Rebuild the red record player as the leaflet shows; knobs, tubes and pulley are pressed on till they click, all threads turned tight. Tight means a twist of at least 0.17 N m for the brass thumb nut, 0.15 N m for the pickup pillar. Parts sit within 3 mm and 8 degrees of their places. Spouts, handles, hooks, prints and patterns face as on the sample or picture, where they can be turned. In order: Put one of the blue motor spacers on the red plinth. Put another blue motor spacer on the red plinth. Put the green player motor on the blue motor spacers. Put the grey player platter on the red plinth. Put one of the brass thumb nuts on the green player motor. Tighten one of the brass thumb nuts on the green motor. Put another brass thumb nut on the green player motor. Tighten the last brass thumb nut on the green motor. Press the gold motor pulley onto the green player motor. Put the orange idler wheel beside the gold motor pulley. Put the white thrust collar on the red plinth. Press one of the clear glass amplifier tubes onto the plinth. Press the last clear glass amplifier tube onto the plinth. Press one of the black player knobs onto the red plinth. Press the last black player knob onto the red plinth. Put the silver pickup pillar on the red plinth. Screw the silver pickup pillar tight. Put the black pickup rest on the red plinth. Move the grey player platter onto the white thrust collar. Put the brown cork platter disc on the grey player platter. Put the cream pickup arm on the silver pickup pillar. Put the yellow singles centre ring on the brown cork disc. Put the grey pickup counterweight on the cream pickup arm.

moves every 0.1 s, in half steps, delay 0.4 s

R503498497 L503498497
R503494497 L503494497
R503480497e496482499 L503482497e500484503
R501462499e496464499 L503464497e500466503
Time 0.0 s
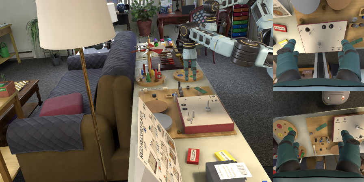C525 R602608630500600500490500400112t519434631i519566631m481566631r481434631e674549657 L557621551500600500510500600112t519566631i519434631m481434631r481566631e602580490

R501444499e497448497 L503444497e500448503
R503434497e497442497 L503434497e501442504
R503436497e497442497 L503436497e500442506
R503440497e496444499 L501440499e500446503
R501444499e496444499 L501444499e500446503
R501446499e496444499 L501448499e499448501
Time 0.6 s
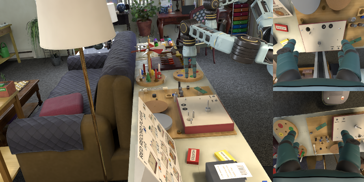C525 R602604630500600500490500400112t519434631i519566631m481566631r481434631e674545657 L557617551500600500510500600112t519566631i519434631m481434631r481566631e602576490

R503456497e496446501 L503456497e499450499
hold
R503488497
hold
hold
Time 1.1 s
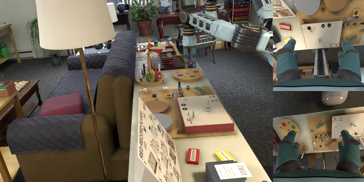C525 R602592630500600500490500400112t519434631i519566631m481566631r481434631e674533656 L557605551500600500510500600112t519566631i519434631m481434631r481566631e602564491

hold
hold
hold
R504500504
R507506521501504501500
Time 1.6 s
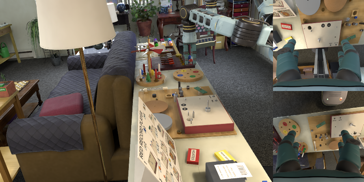C525 R602588630500600500490500400112t519434631i519566631m481566631r481434631e674529657 L557601551500600500510500600112t519566631i519434631m481434631r481566631e602560490

R512518548501508501500e516532532
R520534575500512500500e524556550
R529554594499512499500e530584567
R534578600499512496500e533606573
R537604594499510496500e527632573
R533628573498506493500e517654566
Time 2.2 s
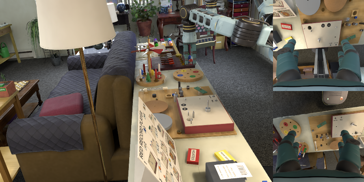C525 R602588632500600500489500401112t519434631i519566631m481566631r481434631e675530658 L557601551500600500510500600112t519566631i519434631m481434631r481566631e602560490

R525644541498500493500e504670554
R513652504500494492500e485678536
R501648467501486496500e468680516
R490636438503482497500e458676498
R478614413503476503500
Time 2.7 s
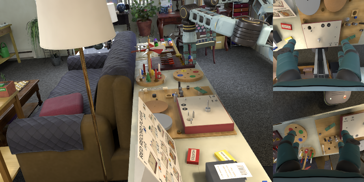C525 R608605652501600497481498402112t519434631i519566631m481566631r481434631e682553673 L557601551500600500510500600112t519566631i519434631m481434631r481566631e602560490

R470588399503474506500
R467564399503474508500
R471542411503478508500e443586462
R479526433503484508500e458562468
R489512456
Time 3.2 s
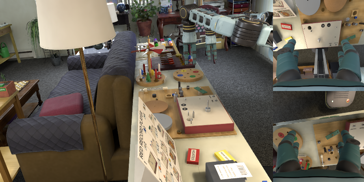C525 R608634647505600497489498401112t519434631i519566631m481566631r481434631e676588677 L557601551500600500510500600112t519566631i519434631m481434631r481566631e602560490

hold
R501500493
hold
hold
hold
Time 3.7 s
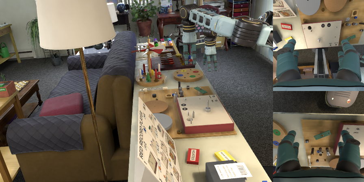C525 R602643631501600500503500400112t519434631i519566631m481566631r481434631e666605670 L557601551500600500510500600112t519566631i519434631m481434631r481566631e602560490

hold
R504498496
hold
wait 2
R482502499500498503500t500504500i500495500m500495500r500505500e487500496 L514510486t500495500i500505500m500505500r500495500
R456508499500496508500t500512500i500488500m500488500r500512500e474500492 L529522470t500488500i500512500m500512500r500488500
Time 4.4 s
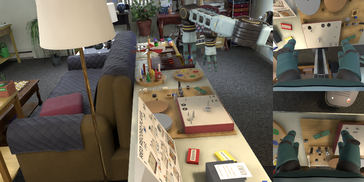C525 R602644630500600500504500400112t519434631i519566631m481566631r481434631e665606670 L557601551500600500510500600112t519566631i519434631m481434631r481566631e602560490

R418518499499494516500t500512500e457512481 L553542445t500488500i500512500m500512500r500488500
R385526498499492524500t500511500i500489500m500489500r500511500 L571558426t500489500i500511500m500511500r500489500
R361534497498492528500t500511500i500489500m500489500r500511500 L586572411t500489500i500511500m500511500r500489500
R349536499499490533500t500511500i500489500m500489500r500511500 L594578405t500489500i500511500m500511500r500489500
R347540500499490533500t500511500i500489500m500489500r500511500 L598580400t500489500i500511500m500511500r500489500
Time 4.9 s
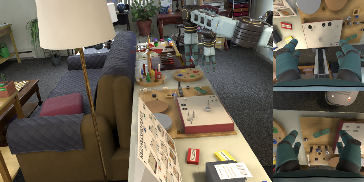C525 R598645630498600499505500400100t519442632i519558632m481558632r481442632e664606669 L560603549500600500510500600100t519558631i519441631m481441631r481559631e602561487

R353542500499490533500t500511500i500489500m500489500r500511500 L601582400t500489500i500511500m500511500r500489500
R361550500498492531500t500511500i500489500m500489500r500511500 L601582400t500489500i500511500m500511500r500489500
R374556501498492528500t500512500i500489500m500489500r500511500 L600582402t500488500i500511500m500511500r500489500
R391564501499494524500t500512500i500489500m500489500r500511500 L597580405t500488500i500512500m500512500r500488500
R408570500499494521500t500512499i500488499m500488499r500512499 L592574410t500488500i500512500m500512500r500488500
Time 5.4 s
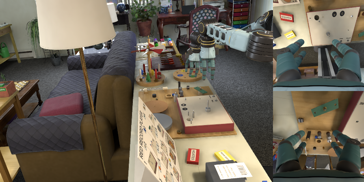C525 R569652630480598497511499401068t519459631i519543632m481543632r481457632e652611662 L577617531499600500510500600068t519541631i519457631m481457631r481543631e606567463

R429576501499496518500t500506499i500488499m500488499r500512499 L576560426t500494500i500511500m500511500r500488500
R449580501500496514500t500504500i500494500m500494500r500506500 L558544445t500496499i500506499m500506499r500494499
R470574502500498511500i500495500m500495500r500505500 L533526468t500497499i500504499m500504499r500496499
R484564502t500506499i500492498m500492498r500508498 Lt500492498i500510497m500510497r500491497
R493542502t500501500i500499500m500499500r500501500 L507504496500500500500t500498500i500504499m500504499r500496499
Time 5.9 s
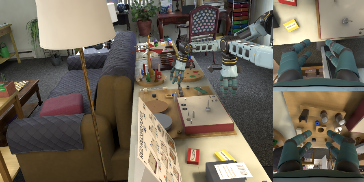C525 R547663630466594494516499401037t519475631i519529632m481529632r481471632e640615651 L594632514499600500510500600037t519524631i519472632m481472632r481528632e620575442

R499522501i500500501m500500501r500500501 L503500500t500495499i500509498m500509498r500491498
Ri500502501m500502501r500498501 Lt500504501i500497501m500497501r500503501
hold
hold
hold
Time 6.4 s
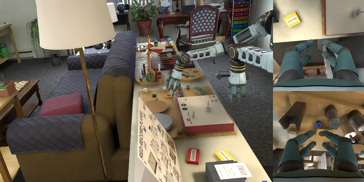C525 R539677631460592493518500402021t519481631i519519631m481519631r481481630e637618644 L601638507500600500510500600018t519517630i519483630m481483630r481517630e628577435

hold
hold
R501498501 L503498500
hold
hold
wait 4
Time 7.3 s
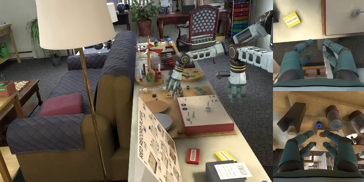C525 R539678631460591493518500402024t519480631i519520631m481520631r481480631e637618644 L601638507500600500510500600024t519520631i519480631m481480631r481520631e628577435

R504510499
R506522497
R508532497 L503500500
R506532497
R504522499
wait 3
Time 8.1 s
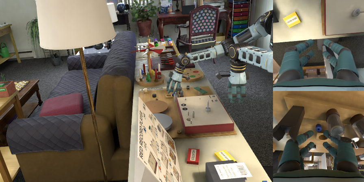C525 R540681630460591493518500402024t519480631i519520631m481520631r481480631e637619643 L601638507500600500510500600024t519520631i519480631m481480631r481520631e628577435

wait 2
R503500500
R503502500
R503504500
R503506500
hold
R503504500
R501506501
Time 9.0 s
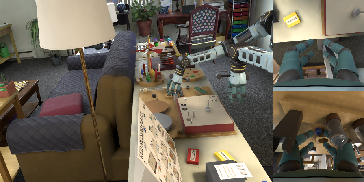C525 R540684630460591493518500402024t519480631i519520631m481520631r481480631e637620642 L601638507500600500510500600024t519520631i519480631m481480631r481520631e628577435

R501498501
hold
hold
hold
hold
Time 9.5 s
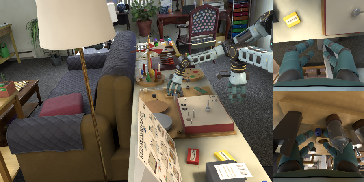C525 R540684630460591493518500402024t519480631i519520631m481520631r481480631e637620642 L601638507500600500510500600024t519520631i519480631m481480631r481520631e628577435

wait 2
Rt500505500i500495500m500494500r500506500
hold
R501500499t500505500i500494500m500494500r500506500
Rt500505500i500494500m500494500r500506500
Rt500505500i500494500m500494500r500506500
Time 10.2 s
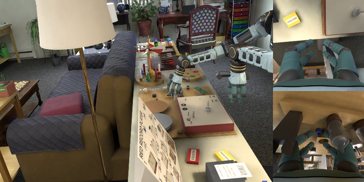C525 R540684630460591493518500402024t519480631i519520631m481520631r481480631e637620642 L601638507500600500510500600024t519520631i519480631m481480631r481520631e628577435

Rt500502499i500497499m500497499r500503499
R501502501t500504498i500492497m500494497r500506497
Rt500505498i500490496m500494497r500506497
Rt500506498i500489496m500494497r500506497
hold
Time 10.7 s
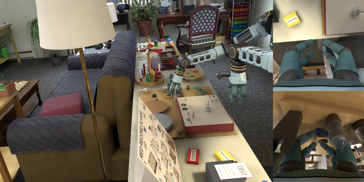C525 R540684630460591493518500402014t519486631i519516632m481513631r481487631e637620642 L601638507500600500510500600024t519520631i519480631m481480631r481520631e628577435

hold
R503478500m500497499r500503499
R503450491501502501500
R505414466501504501500i500491497m500498500r500502500
R510390438500508500500t500504499i500492498m500499500r500501500
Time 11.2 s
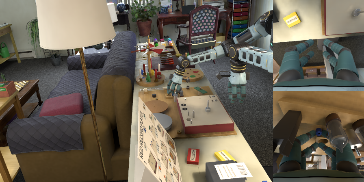C525 R540684630460591493518500402012t519487631i519515631m481507629r481493629e637620642 L601638507500600500510500600024t519520631i519480631m481480631r481520631e628577435

R515392398500512500500t500505498i500491497m500498499r500502499
R519406371500516500500i500490496m500497498r500503498
R520434347500518500500t500506498
R519452336500518500500m500497499r500503499
R522472330499518499500
